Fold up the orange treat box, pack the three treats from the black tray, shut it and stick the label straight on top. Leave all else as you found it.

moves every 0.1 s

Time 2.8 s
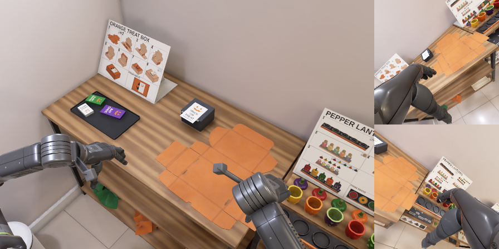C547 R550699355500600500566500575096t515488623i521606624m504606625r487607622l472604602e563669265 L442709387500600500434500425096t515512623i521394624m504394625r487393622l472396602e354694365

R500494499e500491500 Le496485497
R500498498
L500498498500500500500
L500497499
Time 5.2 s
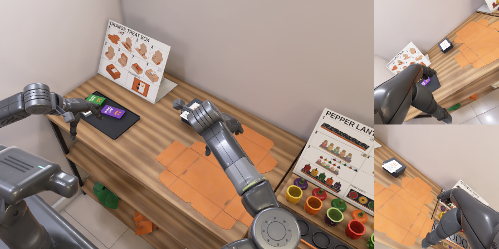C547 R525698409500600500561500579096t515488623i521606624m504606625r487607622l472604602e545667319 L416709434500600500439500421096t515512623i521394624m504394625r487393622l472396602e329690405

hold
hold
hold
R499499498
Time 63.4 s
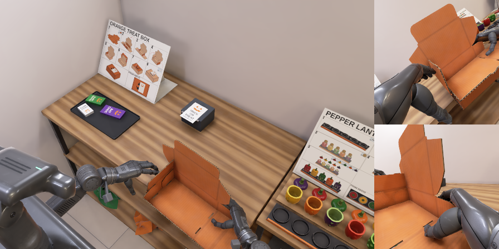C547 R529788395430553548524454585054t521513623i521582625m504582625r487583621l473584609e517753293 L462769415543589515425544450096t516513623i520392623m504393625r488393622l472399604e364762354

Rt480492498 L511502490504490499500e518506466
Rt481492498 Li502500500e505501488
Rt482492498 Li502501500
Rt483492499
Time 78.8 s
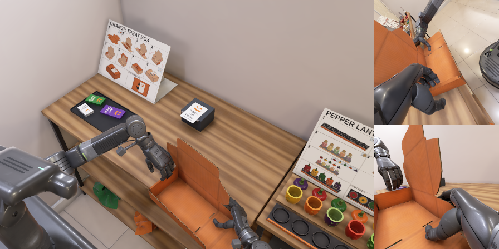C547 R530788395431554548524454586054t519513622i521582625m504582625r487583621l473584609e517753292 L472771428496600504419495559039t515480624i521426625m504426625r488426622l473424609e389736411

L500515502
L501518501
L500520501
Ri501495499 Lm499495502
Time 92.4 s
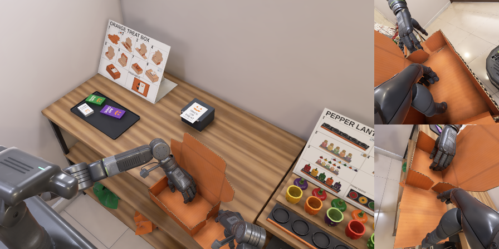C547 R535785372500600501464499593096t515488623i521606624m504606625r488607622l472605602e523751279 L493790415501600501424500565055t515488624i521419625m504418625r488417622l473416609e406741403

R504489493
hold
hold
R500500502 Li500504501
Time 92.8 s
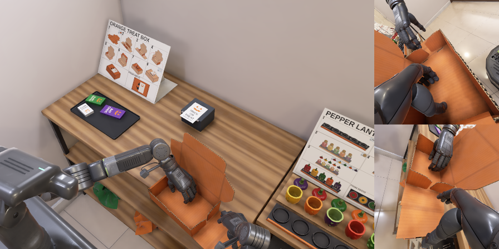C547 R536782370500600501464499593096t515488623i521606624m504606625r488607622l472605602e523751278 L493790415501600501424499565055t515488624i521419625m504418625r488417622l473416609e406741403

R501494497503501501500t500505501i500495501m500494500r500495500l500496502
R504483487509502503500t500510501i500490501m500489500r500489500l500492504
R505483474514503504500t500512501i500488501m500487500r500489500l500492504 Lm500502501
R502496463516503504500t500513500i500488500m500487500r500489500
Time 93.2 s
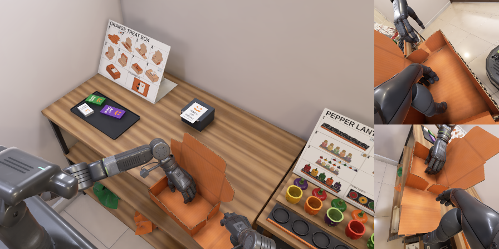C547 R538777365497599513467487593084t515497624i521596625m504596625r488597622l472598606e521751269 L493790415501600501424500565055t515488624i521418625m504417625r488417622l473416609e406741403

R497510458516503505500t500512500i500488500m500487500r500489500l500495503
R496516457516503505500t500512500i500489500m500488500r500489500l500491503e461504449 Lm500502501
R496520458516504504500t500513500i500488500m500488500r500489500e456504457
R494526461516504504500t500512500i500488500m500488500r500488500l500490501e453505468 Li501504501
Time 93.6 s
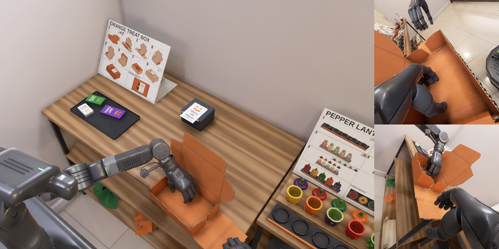C547 R536782347492593537473462589053t515512624i521581626m504580625r488583622l473586610e506752247 L493790415501600501424500565055t515488624i521419625m504418625r488417622l473416609e406741403

R493533467516503505500t500510500i500488500m500488500r500488500l499493499e455508483
R492541476515503505500t500509500i500495500m500495500r500488500 Li501504501
R492547486515504505500t500507500i500494500m500495500r500494500l500492499 Lm500503501
R491549494515503505500t500502500r500496500l500494500
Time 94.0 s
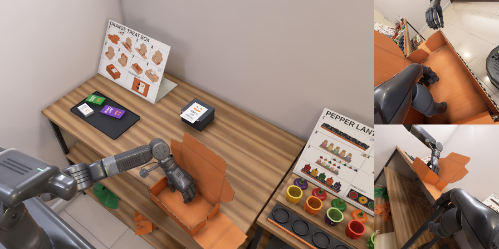C547 R533799336488580558481441578031t515524624i521570626m504570625r488569622l472578609e489757245 L493790415501600501424500565055t515488624i521419626m504417626r488417622l473416609e406741403

R493544507515503504500t500499500i500499500m500500501l500494500
R495536525515503504500t500505499i500496499m500499500l500495500 Li501503500
R495524538512503503500t500501500i500499500l500499500
R494509542506501501500t500503499i500497499l500498500 Lm500503500
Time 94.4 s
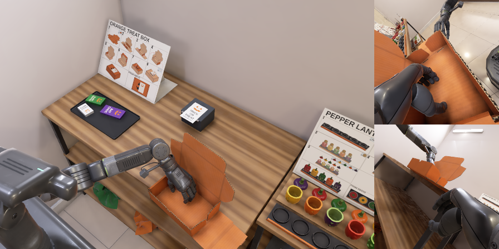C547 R530813345486564575489424563025t515527624i521566625m504568625r488568622l473571609e486763262 L493790415501600501424500565055t515488624i521419626m504418626r488417622l473416609e406741403

R494492534t501507498i500496499m500497499e500503512
R496475520t500500501i500501500m500499500e496499492
R498464509t500498501e495497483 Li501502500m500503500
R499460508500498500500m500501501
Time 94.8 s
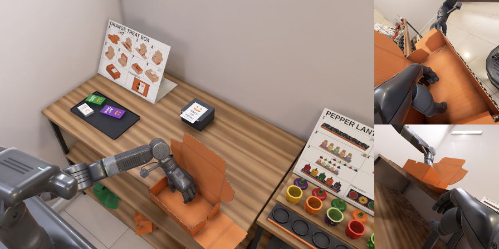C547 R528805355486564576488423563023t515528624i521566625m504566625r488568622l473570609e485763262 L493790415501600501424500565055t515488624i521419625m504417625r488417622l473416609e406741403

R499460511501496501500 Lm500504500
R499462512502493501500m500501500
R497463514503491501500
R494465518504490501500m500502500
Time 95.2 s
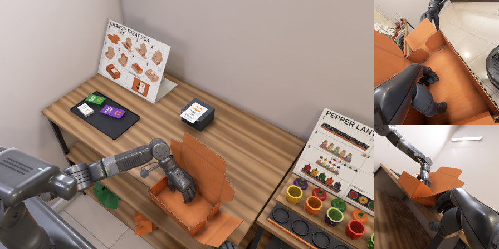C547 R527788359479562576483421559025t515527624i521567625m504566625r488568622l473570609e489762260 L493790415501600501424500565055t515488624i521419625m504418625r488417622l473416609e406741403

R492468522504488501500
R491472526503487501500
R490477527503488501500
R490484526502489501500 Li501501500
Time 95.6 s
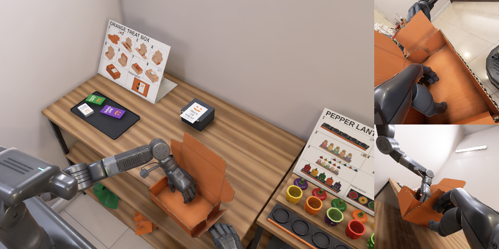C547 R523776369464557574475418551025t515527624i521566625m504567625r488568622l473570609e498762268 L493790415501600501424500565055t515488624i521419625m504418625r488417622l473416609e406741403

R490489524501489501500 Li501501501m500504501
R491492524500489500500
R490494524497489498500i500502501m500499500
R490497523494490496500i500503501
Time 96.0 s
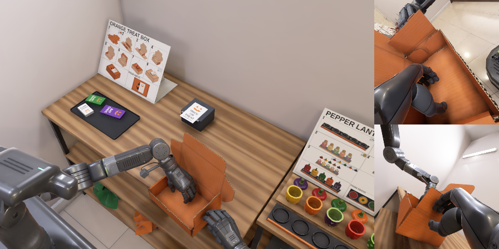C547 R518772378453558567466418547025t515527624i521566625m504568625r488568622l473570609e505760278 L493790415501600501424500565055t515488624i521419625m504418625r488417622l473416609e406741403

R493499518493492495500
R496500510i500505501 Lm500505500
R498501505
Ri500506501
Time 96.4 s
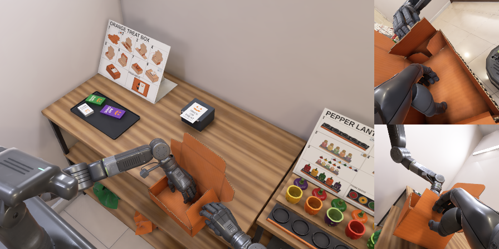C547 R517772382451564559459423549024t515527624i521564625m504567625r488568622l473570609e509759282 L493790415501600501424500565054t515488624i521419626m504418625r488417622l473416609e406741403

Ri500507502 Li501500500
Lm500503500
R497502504496500497500i500508502
R495503507490500492500
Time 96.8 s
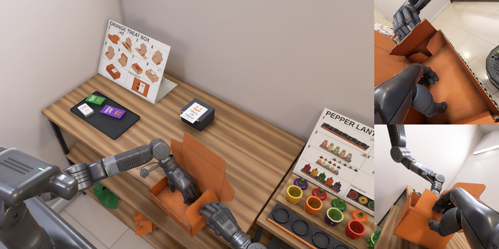C547 R516772382452565558458424550025t515527624i521566625m504567625r488568622l473570609e509758282 L493790415501600501424500565054t515488624i521419625m504419625r488417622l473416609e406741403

R495503508487500489500i500507501e515493496 Li500500501m500502501
R495504508486500488500
R495505507486500488500
R495505506486500488500
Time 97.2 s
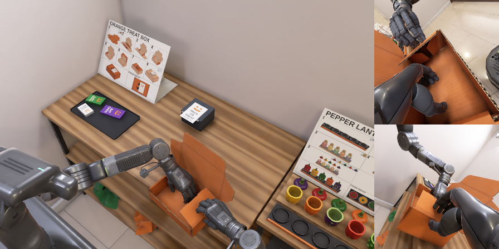C547 R515774384464583543446444563027t515527624i521572626m504566625r488568622l473570609e516755282 L493790415501600501424500565055t515488624i521418625m504419625r488417622l473416609e406741403

R496507505486500488500i500499500 Lm500502500
R496508505486500489500i500496499m500501501
R496509505486500489500i500495499m500502501
R496513504485500488500m500503502
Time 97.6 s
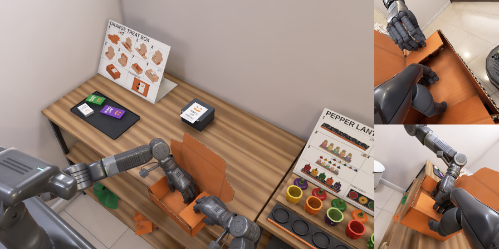C547 R514775385479594527439466571025t515527624i521569626m504565623r488568622l473570609e521752285 L493790415501600501424500565054t515487624i521418625m504419625r488417622l473416609e406741403

R497519503484500488500m500504504 Lt500501500m500501500
R497527503483500488500i500499500
R498536502483500488500 Lt500502500
R498540502483500489500t500503499m500507504r500497500l500497500 Li502501501
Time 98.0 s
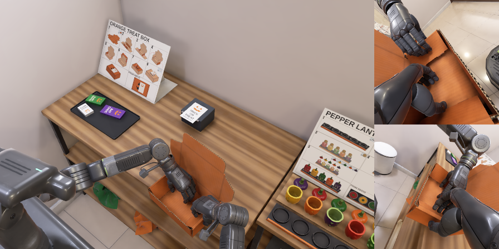C547 R513783385496600506435493576028t515525625i521567625m504569626r488568622l473570609e523749292 L493790415501600501424500565054t515487624i520417625m504419625r488417622l473416609e407741403

R500519503489501491500t500508498i500497499m500499498r500499499l500496500 Lm500500501
R499507501m500498498r500498499 Li501502501
Lt500503501
Rt501509498i500496499
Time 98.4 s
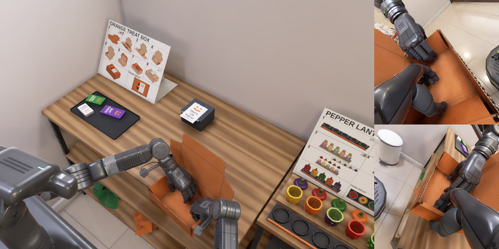C547 R513788385504600496436505576025t515527624i521566625m504568625r488567621l473566609e523749295 L493790415501600501424500565054t515487624i521417626m504420625r488417622l473416609e406741403

Rt502510498m500499500 Lt500503500i501502500m500499500
Rt502511498i500496499m500498500 Li501502500
Rt502512497i500495499r500498500 Lm500498500
Rt502512497
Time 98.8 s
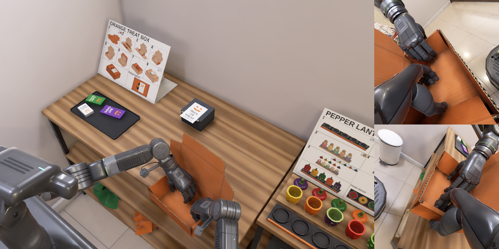C547 R514788385504600496436505576022t515529624i521565624m504567625r488567621l473566609e523749295 L493790415500600501424499565055t515488624i521418625m504420625r488417622l473416609e407741403

R499500502t502514496i499494498m500497499r500497499l500498500 Lm500497501
R500500501t502515496i499493498
Rt502516495m500497499 Li500503501
R501500500t502517495i500493498m500497499 Lt499503500m500496501
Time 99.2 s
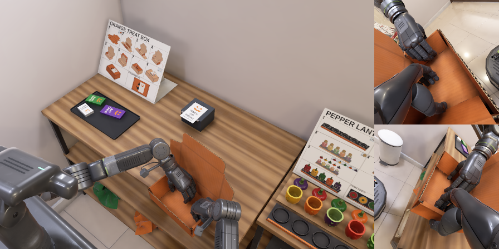C547 R514788385504600496435505576020t515530623i521564624m504566624r487566621l473564609e523749295 L493790415500600501424500565055t515488624i521418625m504420625r488417622l473416609e407741403

R501501500t502518495i500492498m500496499
R501501499i500491498
R502501499t502519494i500490498m500495499r500497499 Lm500496501
R502501499t503520493i499488497m500494498l500499500 Li500504501
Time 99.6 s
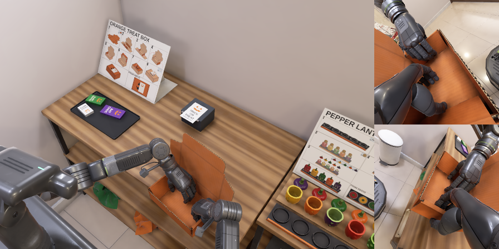C547 R514788385504600497435505576016t515533623i521563625m504566625r487566621l473564609e523749295 L493790415500600501424500565055t515488624i521417625m504419625r488417622l473416609e406741403

R502501499t503520493i499488496m500493498r501496499l500498500
Rt503521493i499487496 Lm500496501
Rt503521493i500487496m500493498r500496499
Rt503521492i500487496l500498500
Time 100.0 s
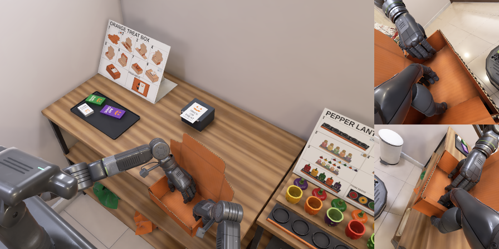C547 R515788384504600496436505576005t516539622i521558624m504560623r488562620l473563609e524748294 L493790415500600501424500565056t515489624i521418626m504418625r488417622l473416609e406741403

Rt502521491i500489496m500496499r500500501 Li500504500
Rt502522490i499487495m500495498r500500501
Rt503523490r500499500l500498500 Lt500501500
Rt503524489i499486495m501494498r500498500
Rt503525488r500498500
Rt504527487i500485494m501493498r500498500l501497499
Rt504528486i500484493r500497499
Rt503525488i500486494 Li500504501
R498499503t501511496i500494498m500498499r500499500l500499500
R498498503t500499500i499501500m500501500r500501500l500501500 Lt501500500
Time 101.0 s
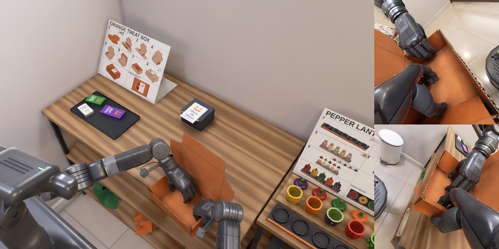C547 R515788384504600496435505576005t515538623i521557624m505559624r487561621l473560609e524748294 L493790415500600501424500565056t515489624i521418626m504418625r488417622l473416609e406741403

R498498503i499502500m500502500r500502500l500502500
R498498503t500499500i499502500m500503500r500503500l500503500 Li501505500m500497501
Rt500500499i500502500m500503500r500503500l500504500
Rt500500499i500502500m500501500
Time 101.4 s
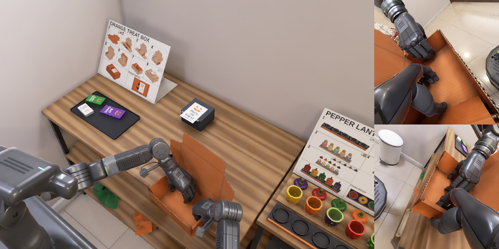C547 R514787384504600496436505576012t515534624i520559624m505562624r487563621l473564609e524748294 L493790415501600501424500565056t515488624i521418625m504418625r488417622l473416609e406741403

hold
Rt501502499m500499500
Rt501501499i500502500m500501500r500501500l500501500
Rt501492500i501509501m500508501r500507501l500509500 Lt499500500m499498502
Rt500486501i501512501m500511501r500509501l500511500
